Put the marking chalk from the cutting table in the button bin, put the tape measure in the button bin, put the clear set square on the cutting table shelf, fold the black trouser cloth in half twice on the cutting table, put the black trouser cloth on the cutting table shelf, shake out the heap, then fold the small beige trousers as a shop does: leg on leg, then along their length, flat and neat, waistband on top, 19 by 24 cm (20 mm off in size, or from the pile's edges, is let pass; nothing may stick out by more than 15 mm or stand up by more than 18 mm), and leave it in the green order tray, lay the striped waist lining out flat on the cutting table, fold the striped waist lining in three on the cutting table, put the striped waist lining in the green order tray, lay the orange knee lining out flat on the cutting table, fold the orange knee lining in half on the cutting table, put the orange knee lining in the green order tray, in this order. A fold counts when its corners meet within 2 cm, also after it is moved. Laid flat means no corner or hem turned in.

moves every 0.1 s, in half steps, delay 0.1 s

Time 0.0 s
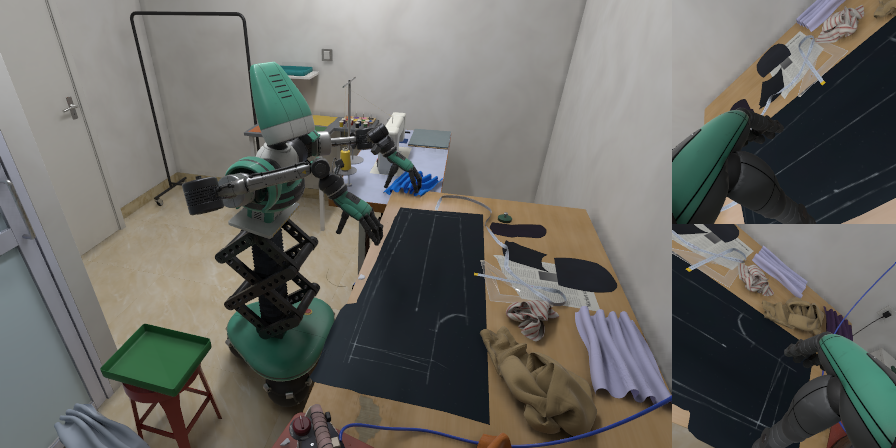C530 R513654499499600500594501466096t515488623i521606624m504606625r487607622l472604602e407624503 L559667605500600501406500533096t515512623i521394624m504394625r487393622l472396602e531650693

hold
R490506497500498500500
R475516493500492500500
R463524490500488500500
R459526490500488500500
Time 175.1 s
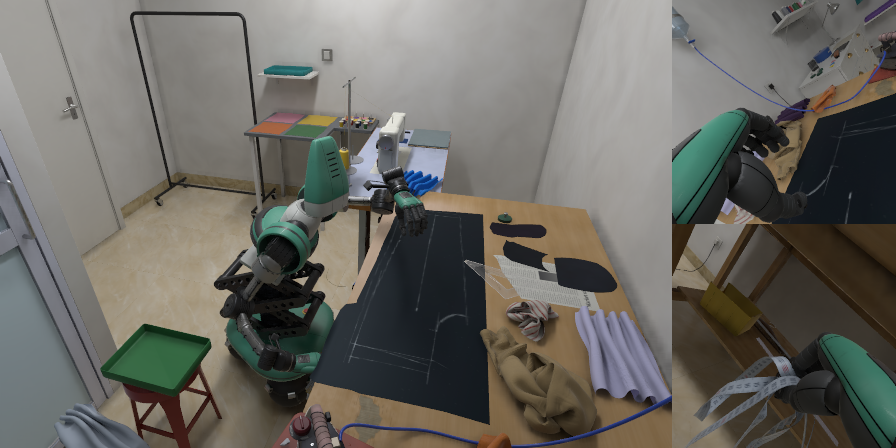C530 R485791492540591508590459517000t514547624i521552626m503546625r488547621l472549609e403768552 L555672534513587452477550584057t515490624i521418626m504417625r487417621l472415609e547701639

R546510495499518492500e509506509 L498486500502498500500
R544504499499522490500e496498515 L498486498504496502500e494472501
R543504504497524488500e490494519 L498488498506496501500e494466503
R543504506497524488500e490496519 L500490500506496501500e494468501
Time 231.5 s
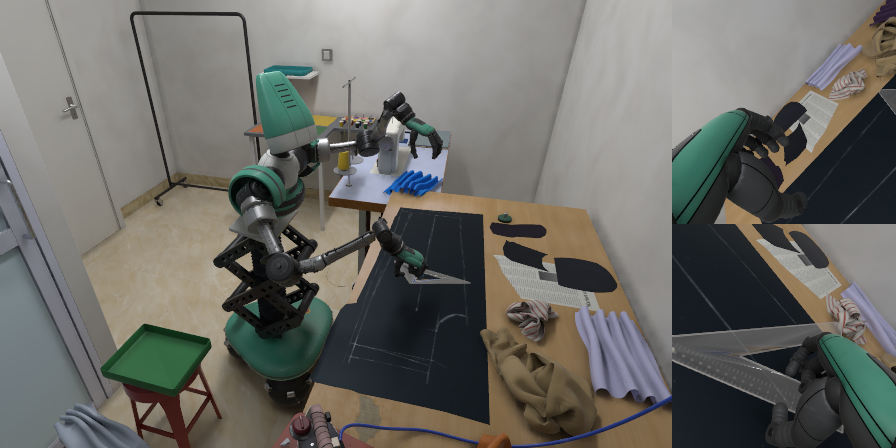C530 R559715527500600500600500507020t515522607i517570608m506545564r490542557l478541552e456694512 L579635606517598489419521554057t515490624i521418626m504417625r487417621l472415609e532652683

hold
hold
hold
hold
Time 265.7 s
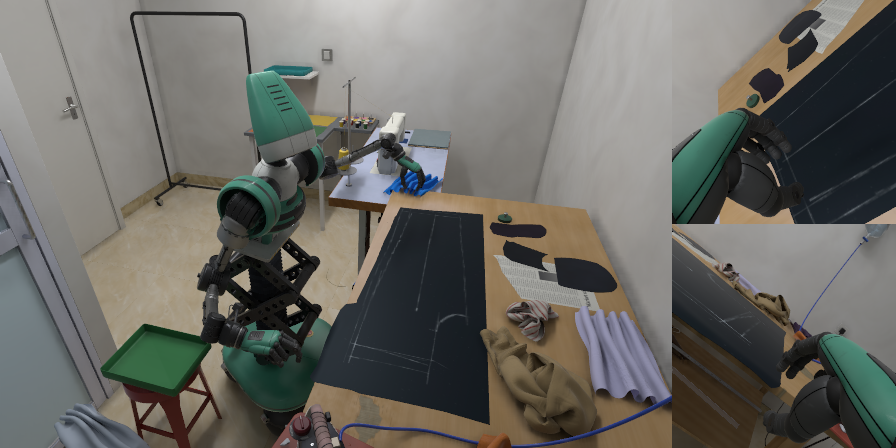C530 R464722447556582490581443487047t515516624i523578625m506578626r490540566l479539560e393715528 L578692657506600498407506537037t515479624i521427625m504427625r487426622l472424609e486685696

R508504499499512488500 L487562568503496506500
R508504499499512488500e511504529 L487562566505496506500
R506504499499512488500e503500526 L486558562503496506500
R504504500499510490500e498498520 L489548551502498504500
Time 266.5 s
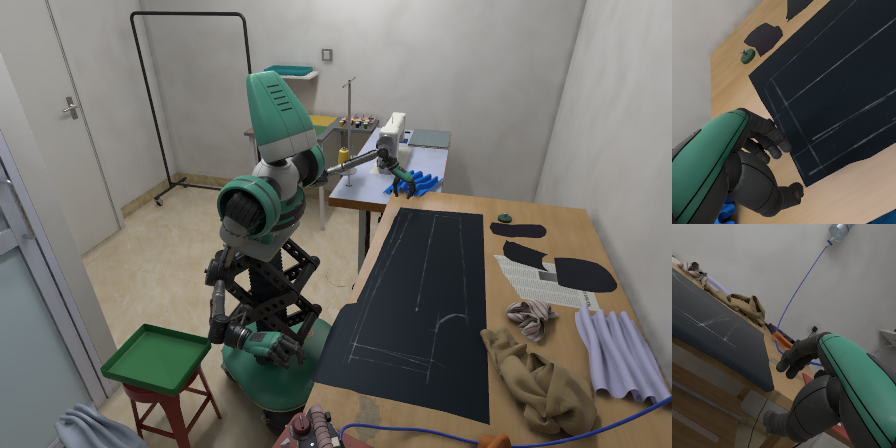C530 R467723447564575481571433478047t515516624i523578625m506578626r490540566l479539560e396717538 L574711678500600500406500533037t515479624i521427625m504427625r487426622l472424609e474694693

R500500500500500498500
R506504499498500496500t500495500i500505500m500505500e500500502
R510510497497502492500e498500500
R515516494497502488500e498500500
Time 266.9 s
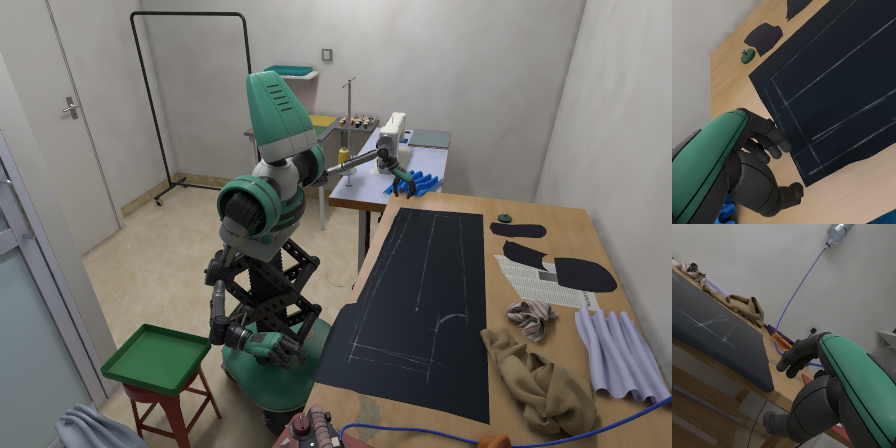C530 R468724447565573480570432478051t514514625i523580625m506580626r490540566l479539560e396717538 L574711678500600500406500533037t515479624i521427625m504427625r487426622l472424609e474694694

R521522494495502486500i500501500e502500500
R523524492494502485500e506502499
R523524492494504485500e508504497
R523522492497504486500e508504495
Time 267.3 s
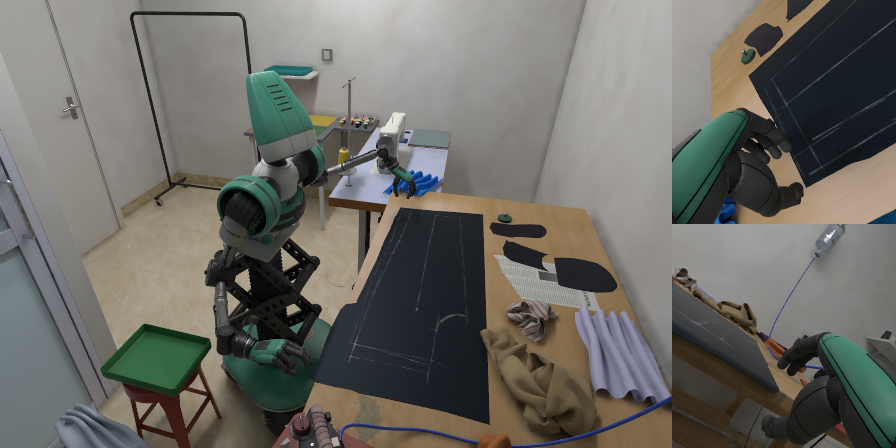C530 R472728445572565476562424480056t514511624i523582625m506583626r490540566l479539560e396717538 L574711678500600500406500533037t515479624i521427625m504427625r487426622l472424609e474694694

R525522491497502488500e517508494
R525520491497500490500
R525518491497500494500
R521512494
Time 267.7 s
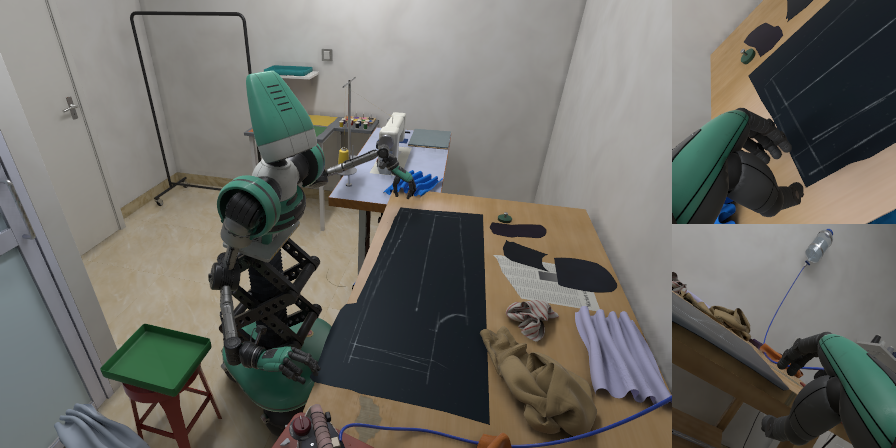C530 R478733443577558474555419481056t514511624i523582625m506583626r490540566l479539560e400719536 L574711678500600500406500533037t515479624i521427625m504427625r487426622l472424609e474694694

R515508494500500498500
R508504497500500498500
hold
R500500500
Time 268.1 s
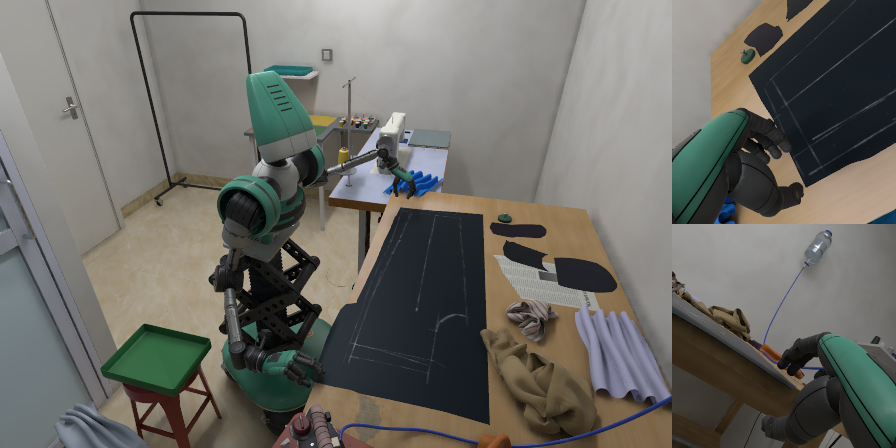C530 R481734442578557473554418481056t514511624i523582625m506583626r490540566l479539560e403720535 L574711678500600500406500533037t515479624i521427625m504427625r487426622l472424609e474694694

hold
hold
R500502500
R500504500
R500504500
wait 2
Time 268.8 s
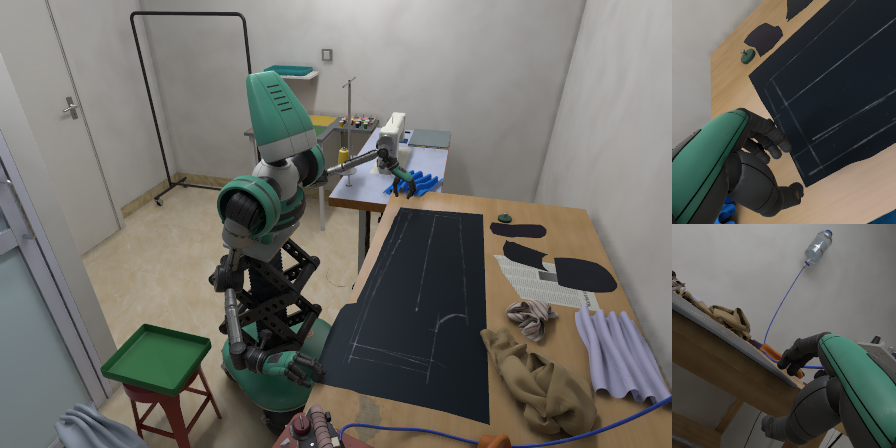C530 R481735442578557473554418481056t514511624i523582625m506583626r490540566l479539560e404720535 L574711678500600500406500533037t515479624i521427625m504427625r487426622l472424609e474694694

hold
R500502500
hold
R500502500
hold
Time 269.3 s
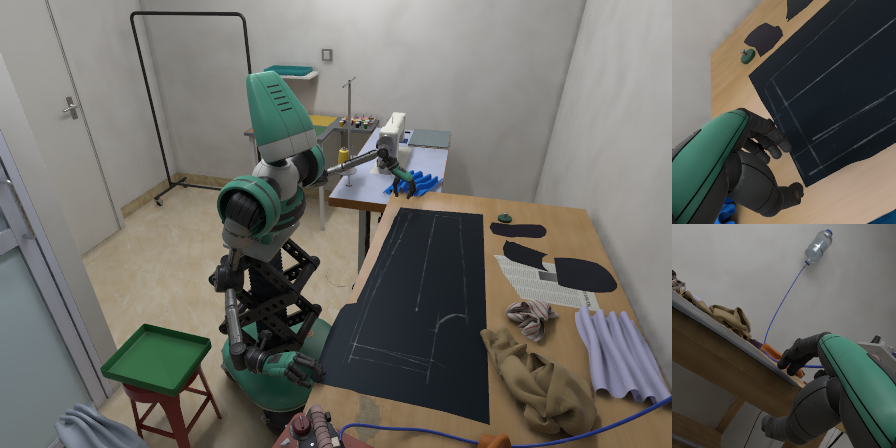C530 R481735442578557473554418481056t514511624i523582625m506583626r490540566l479539560e404720535 L574711678500600500406500533037t515479624i521427625m504427625r487426622l472424609e474694694

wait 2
R500502500
hold
R500502500
hold
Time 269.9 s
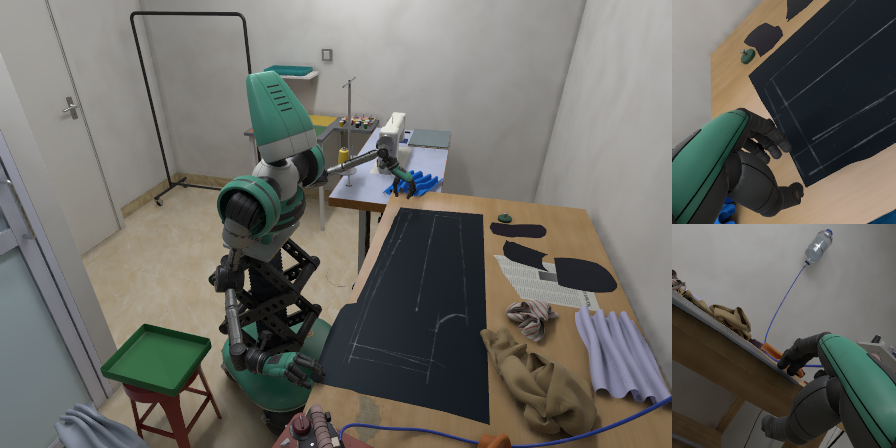C530 R481736442578557473554418481056t514511624i523582625m506583626r490540566l479539560e404720535 L574711678500600500406500533037t515479624i521427625m504427625r487426622l472424609e474694694

hold
R500502500
R500504500
hold
Rm500499500
hold
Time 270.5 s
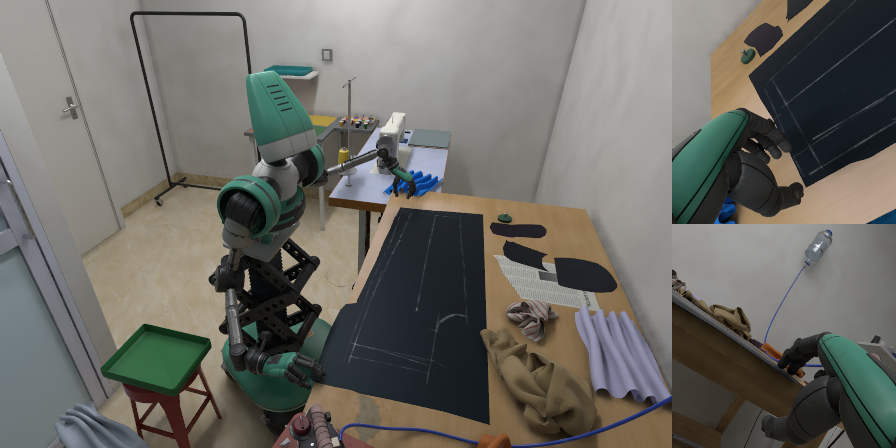C530 R481736442578557473554418481057t514511624i524583625m506583625r490540566l479539560e404720535 L574711678500600500406500533037t515479624i521427625m504427625r487426622l472424609e474694694

Ri500498500m500498499
R500502500
R498502500
R494502501
R490502503i501497500m500498500e488496501
R488502503e480492502
R486502503m499497500e478492500
